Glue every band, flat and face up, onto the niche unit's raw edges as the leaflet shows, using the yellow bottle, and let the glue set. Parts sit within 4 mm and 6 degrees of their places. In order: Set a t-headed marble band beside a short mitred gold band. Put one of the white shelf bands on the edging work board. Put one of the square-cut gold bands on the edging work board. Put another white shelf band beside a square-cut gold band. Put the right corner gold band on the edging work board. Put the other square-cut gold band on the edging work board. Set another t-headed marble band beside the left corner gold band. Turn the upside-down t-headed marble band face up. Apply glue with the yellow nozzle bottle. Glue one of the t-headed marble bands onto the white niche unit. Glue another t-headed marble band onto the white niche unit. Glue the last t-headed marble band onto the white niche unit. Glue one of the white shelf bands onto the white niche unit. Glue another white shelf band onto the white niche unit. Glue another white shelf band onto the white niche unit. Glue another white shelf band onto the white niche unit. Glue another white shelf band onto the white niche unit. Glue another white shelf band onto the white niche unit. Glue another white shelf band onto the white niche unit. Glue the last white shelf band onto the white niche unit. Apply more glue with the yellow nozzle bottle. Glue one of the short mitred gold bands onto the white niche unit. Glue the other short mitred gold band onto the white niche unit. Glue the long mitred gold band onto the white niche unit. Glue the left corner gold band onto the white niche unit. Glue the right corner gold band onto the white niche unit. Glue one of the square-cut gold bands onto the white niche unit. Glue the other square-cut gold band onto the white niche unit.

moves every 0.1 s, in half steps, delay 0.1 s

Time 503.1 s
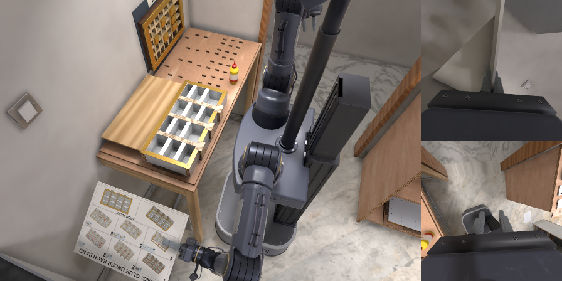C555 R607686530534594494585467460031e560609464 L449776326407501537482412456003e517699287

R502460501e500458500 L500456500e503460499
R501466503e501458503 L499462502e502466501
R502476501e500462504 L501472503e502476501
R502490501 L501486503
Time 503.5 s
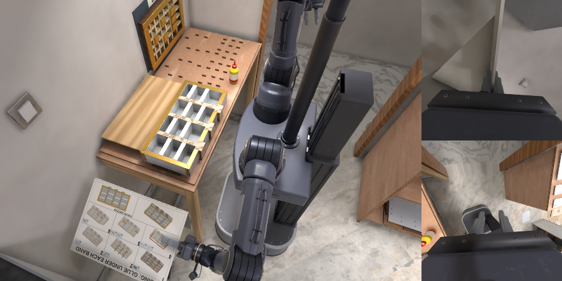C555 R607678530534594494585467459031e560601464 L449768326407501537482412456003e517692287

hold
hold
hold
L502496501
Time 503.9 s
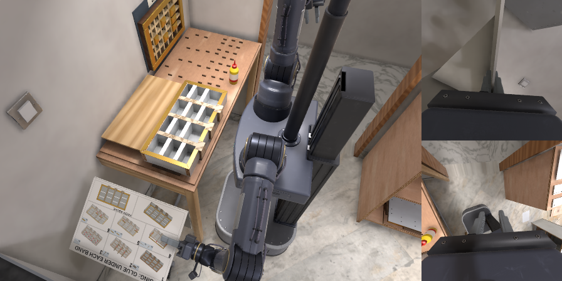C555 R607678529534594494585467459031e560600464 L449767326407500537482412456003e517692287

L502494501
L502478501500500504500
L502458501
L502446501490500507500
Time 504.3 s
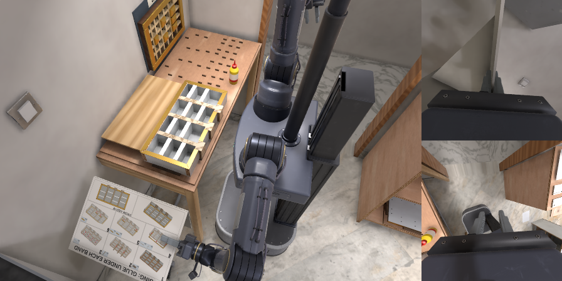C555 R607678529534594494585467459031e560600464 L449763326407500537483412457003e517688287

L502448501479500512500
L502448501476500515500
L502448501476500515500
L502448501474500514500
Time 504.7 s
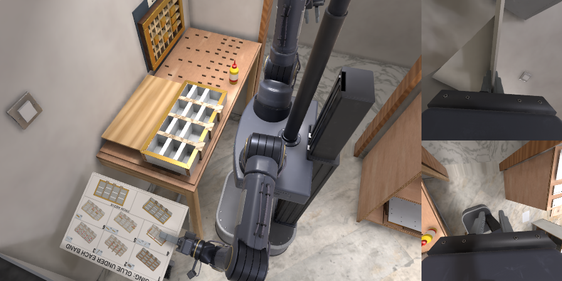C555 R608678529534594494585467459031e560600464 L449755326407500537488405470003e518681286

L501448503474502514500
L501448503474502514500
L502448501474500514500
L502448501474500514500
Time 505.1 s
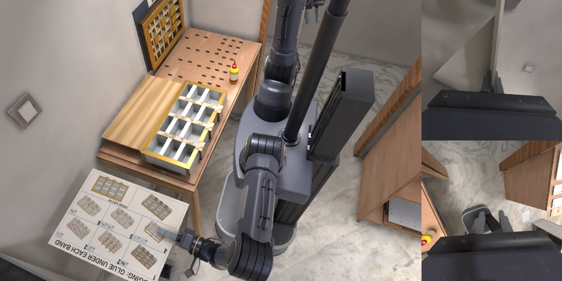C555 R607678529534594494585467459031e560600464 L449744326407500537496400491003e519671287

L502450501476500513500
L502448501474500514500
L504450502474500514500
L503450503474500514500
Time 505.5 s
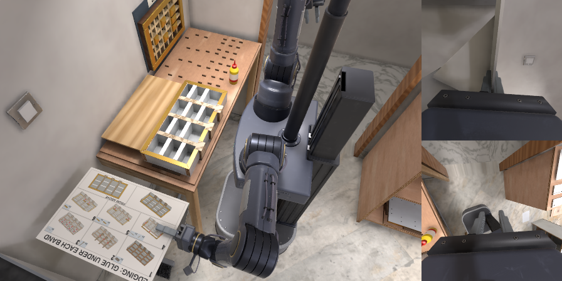C555 R608678529534594494585467460031e560600464 L450733326407500537505401513003e521658290

L502450505474500514500
L502448505474500514500
L504450506476502513500
L504450506476504515500
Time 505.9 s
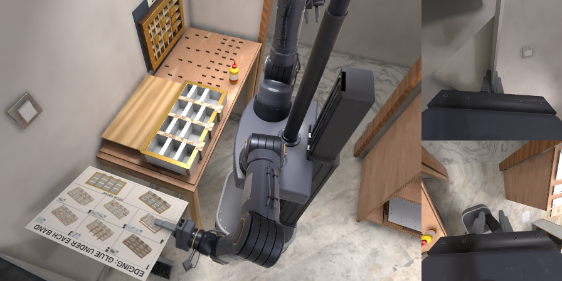C555 R608678529534594494585467459031e560600464 L450724326407500537512406530003e522651293

L505450509477506516500
L504450511477508516500
L505450513479512517500
L505452513479514517500
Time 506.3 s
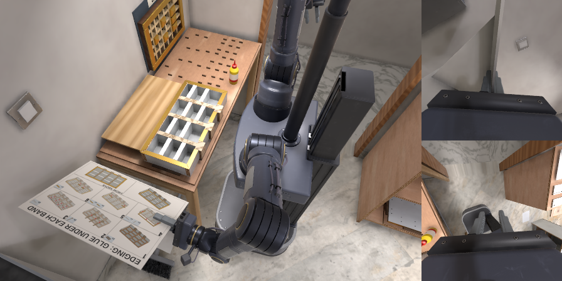C555 R608678529534594494585467460031e560600464 L451715328409498542523414545003e523641297

L507452514479514517500
L506454516479512517500
L508454517479514517500
L507454519479514517500
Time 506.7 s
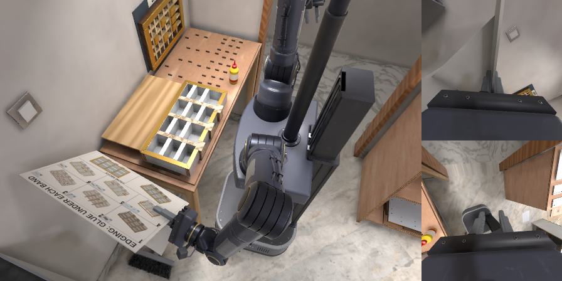C555 R608678529534594494585467460031e560600464 L452705331415497552536425555003e524633303

L507454519479514517500
L507456519479512517500
L508456517479512517500
L507458519482512516500
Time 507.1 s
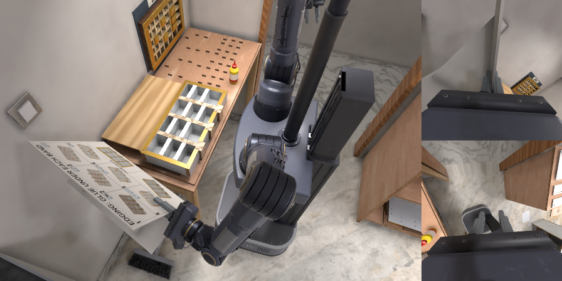C555 R608678529534594494585467460031e560600464 L453696335421498561549439562003e525625310

L508460517483512514500
L506472511489508510500
hold
hold
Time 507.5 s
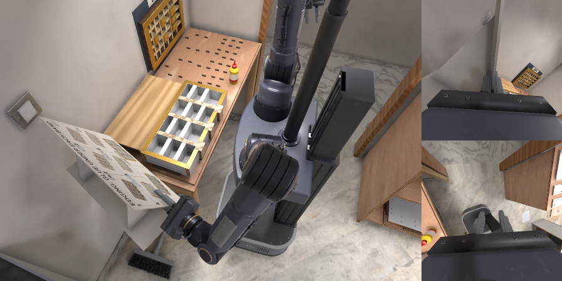C555 R608678530534594494585467460031e560600464 L455690338426500567558450565003e526619316

L500498500503500503500
L501498503
L498496519501508503500
L497496536501518503500
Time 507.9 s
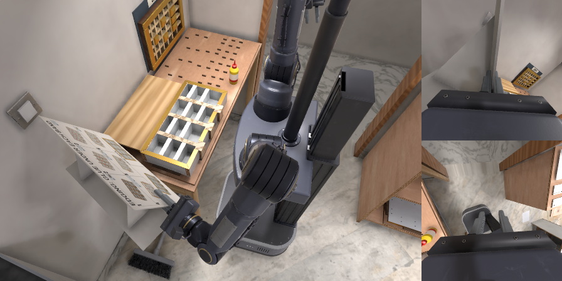C555 R608678529534594494585467460031e560600464 L454690339427500568559450564003e526619316

L496496549501524503500
L495498550503526503500
L495498550503524503500
L497496551503526503500
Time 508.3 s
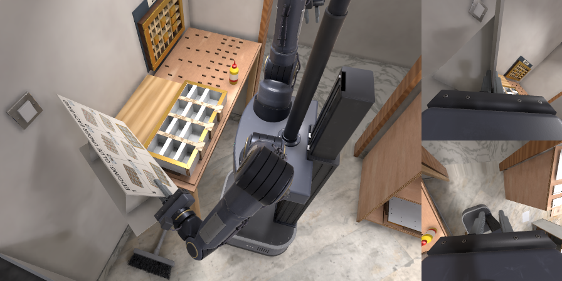C555 R608678529534594494585467460031e560600464 L453690349441500581570450551003e523621314

L495496550501526503500
L495498550501526503500e483516488
L493498550503524503500e482518485
L493498550504524502500e475520487
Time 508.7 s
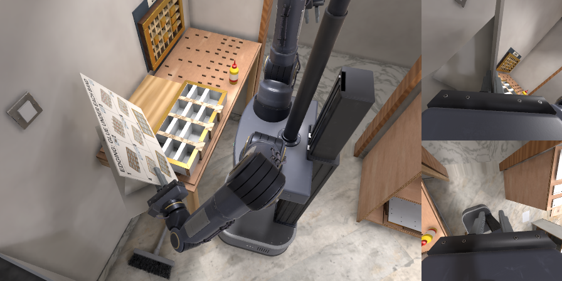C555 R607678530534594494585467460031e560600464 L452690358455501590578451539003e520623313

L492498547504524502500e473520488
L491500549504526502500e466524487
L488500552503526503500e463526490
L485500557504526502500e458528490
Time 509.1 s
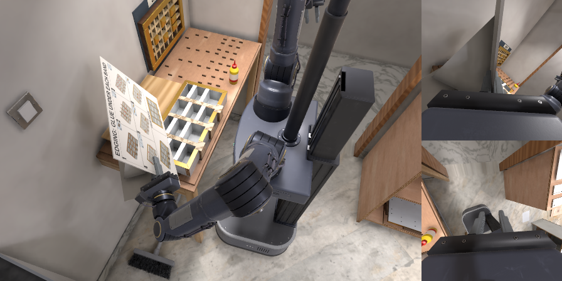C555 R607678530534594494585467460031e560600464 L450691368473500596584450524003e514627311

L481500562504526502500e452530494
L479500561504524502500e451532497
L478502563504524502500e446534502
L477502560504524502500e443536505
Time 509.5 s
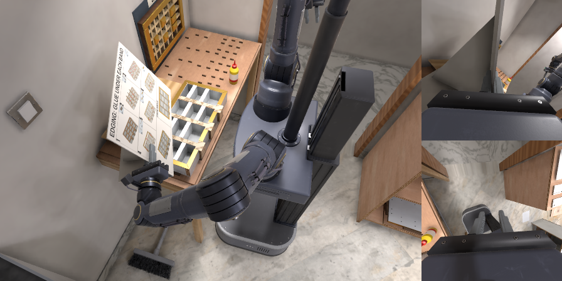C555 R607678530534594494585467460031e560600464 L445692383495500600587451505003e501635311

L476502557504526502500e441540509
L476502557504526502500e439542514
L474504558504526502500e435544521
L474504556504524502500e436544526
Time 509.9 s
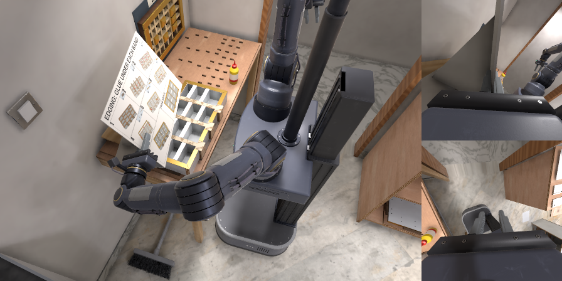C555 R607678530534594494585467460031e560600464 L440693395515500599586451487003e488643315

L473508554503524499500e438546531
L472510553503522499500e436548539
L462516560504518500500e436554545
L455518565504512500500e438558549
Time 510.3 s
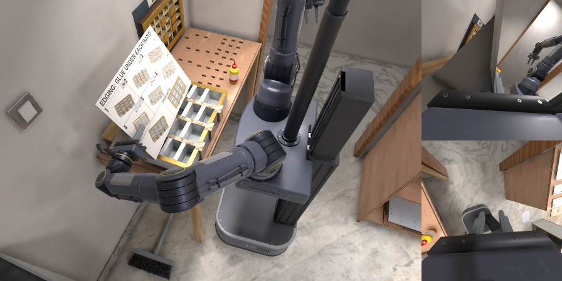C555 R607678530534594494585467460031e560600464 L433696407531501595583451473003e474653324

L450524567504510500500e441560557
L448526562504506502500e444562560
L447530559502504501500e453562560
L446530557e459564561
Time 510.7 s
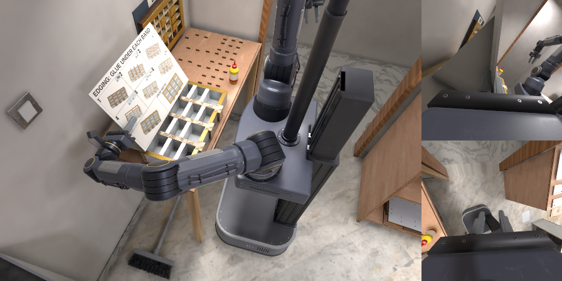C555 R607678530534594494585467460031e560600464 L422702420537501593581451468003e463665337

L457526546
L471516531
L484506515
hold
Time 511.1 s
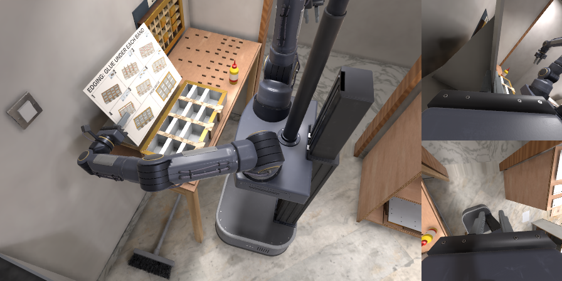C555 R607678530534594494585467460031e560600464 L414707428537501593581451468003e458673345

hold
L503496499505500498500
hold
L503496499503500497500
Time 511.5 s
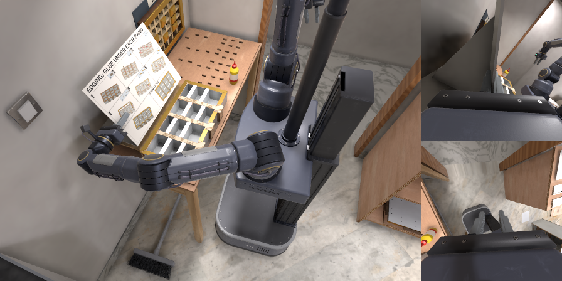C555 R607678530534594494585467460031e560600464 L414707428537500593581451468003e458674345

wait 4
L503496499
hold
hold
L501500503
L499504506
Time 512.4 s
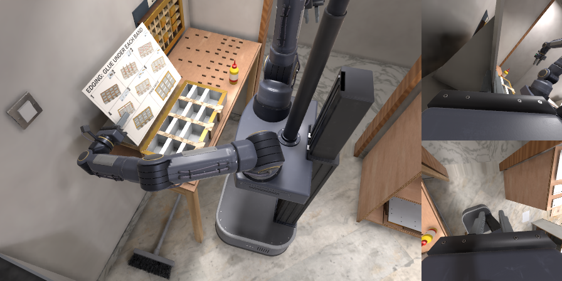C555 R607678530534594494585467460031e560600464 L414707428537500593581450468003e458673345

L495512511503502499500
L494520513
L498526510
L501524503
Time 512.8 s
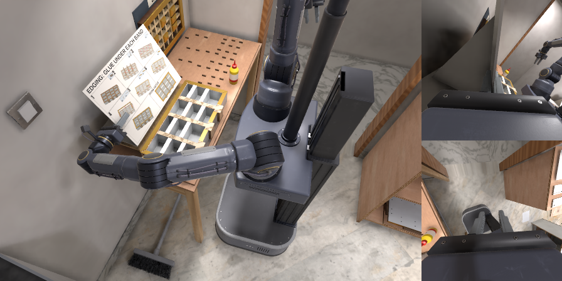C555 R607678530534594494585467460031e560600464 L413710430538500593580450467003e457677348

L503520499
L503516499
L503508499
hold
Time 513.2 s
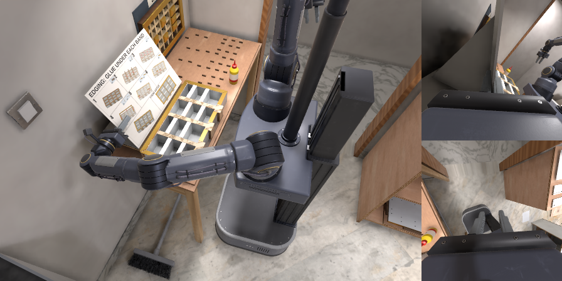C555 R607678530534594494585467460031e560600464 L413715430538500593580450467003e456680349

L503498499
hold
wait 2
L503500499
L503504499
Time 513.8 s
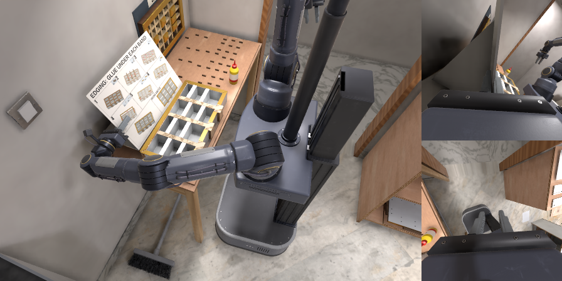C555 R607678530534594494585467460031e560600464 L413715430537499593580450467003e456681349

L503506499
L504506502
L504506502
L504506502
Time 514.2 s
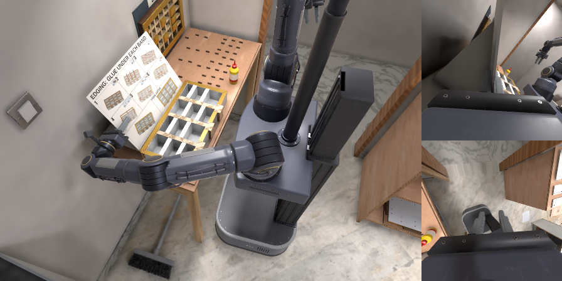C555 R607678530534594494585467460031e560600464 L413716430537498593580450467003e456683349

L503498499502500501500
L503498499499500502500
hold
hold
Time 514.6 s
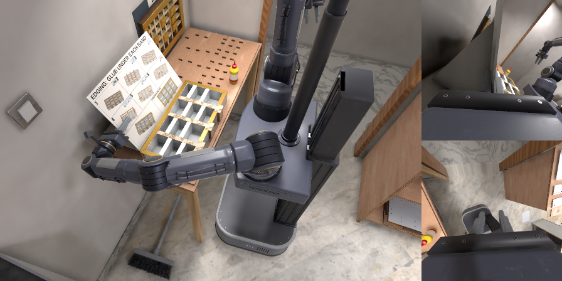C555 R607678530534594494585467460031e560600464 L413716430537498593580450466003e456683349

hold
hold
L502500501495500502524
hold
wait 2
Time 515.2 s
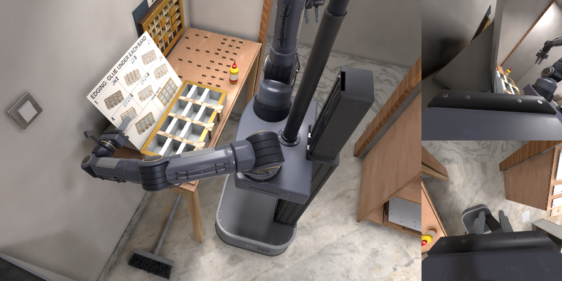C555 R607678530534594494585467460031e560600464 L413716430537498593580450467007e456682349

hold
L503498499
L502498496
L497500481
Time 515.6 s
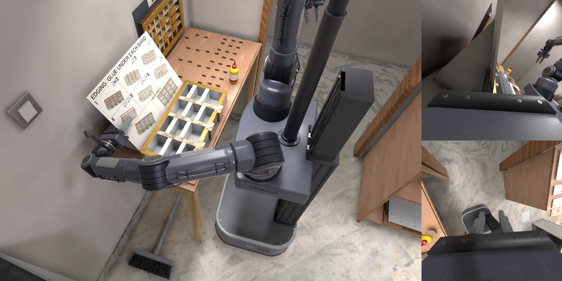C555 R607678530534594494585467460031e560600464 L413717430537500593580450468027e456682349

L489502462
L480504438
L475504420
L486500410
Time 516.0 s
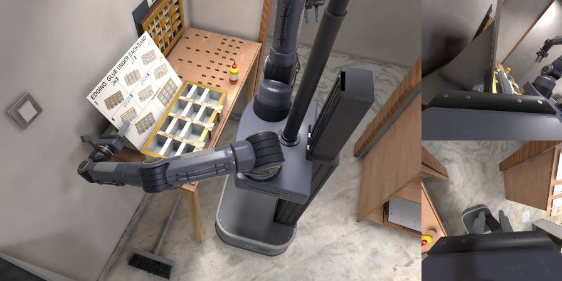C555 R607678530534594494585467460031e560600464 L410717423537500593580450468027e456684348

L505496412500500500517
L532486420500498500500
L556480429500492500500
L565472433500486500500
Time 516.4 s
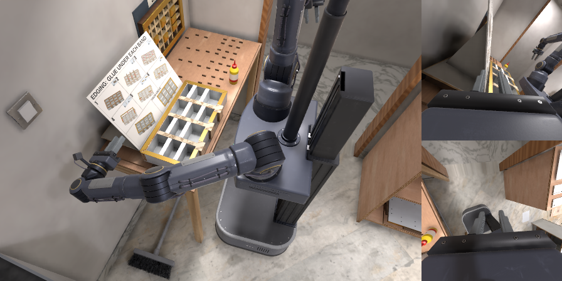C555 R607678530534594494585467460031e560600464 L412716403536500593581450469033e461679334

L567468429500482500500
L564468430500482500500
L563466430500482500500
L560466431500482500500
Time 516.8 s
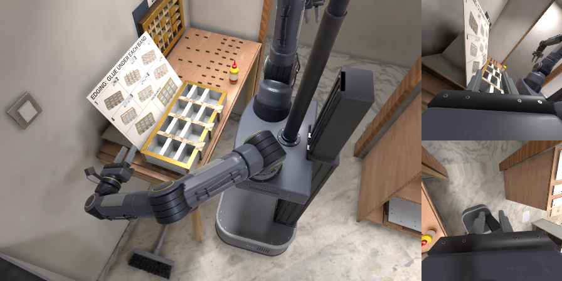C555 R607678530534594494585467460031e560600464 L424711390525500597584450478044e472667319

L561466429499480502500
L562466431500480500500
L563466430500482500500
L559466432500482500500
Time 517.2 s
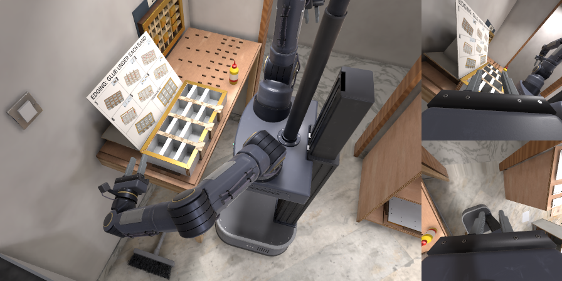C555 R607678530534594494585467460031e560600464 L438703374509500600586450493044e492650307

L556468433500482500500
L549474445500486500500
L536480459500490500500
L521486477
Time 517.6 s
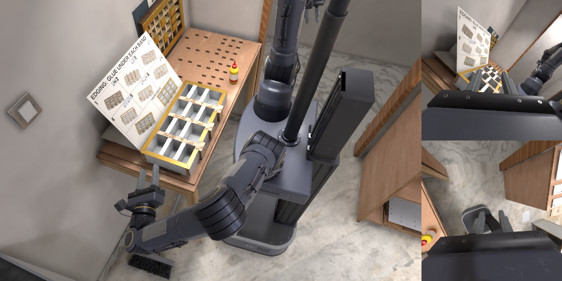C555 R608678529534594494585467459031e560600464 L447698362498501600586450502044e503642305

hold
hold
hold
hold
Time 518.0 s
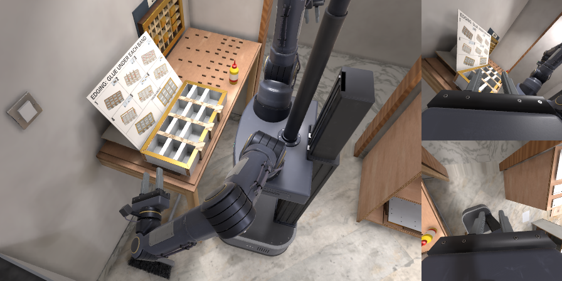C555 R607678530534594494585467460031e560600464 L450696359495501600586450504044e506639305

hold
L502500501
hold
hold
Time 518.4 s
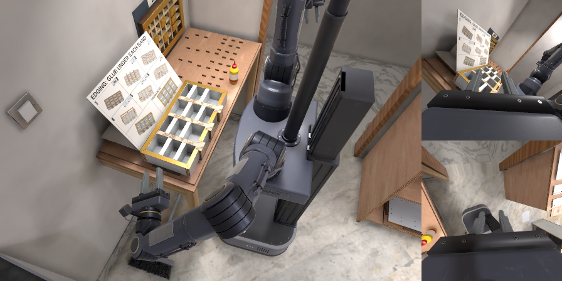C555 R607678530534594494585467460031e560600464 L450696359496500600586450504044e506639305

L502500501
hold
hold
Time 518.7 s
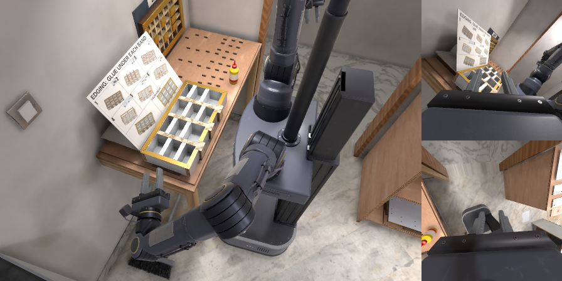C555 R607678530534594494585467460031e560600464 L450697359496500600586450504044e506640304

hold
hold
hold
hold
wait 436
done
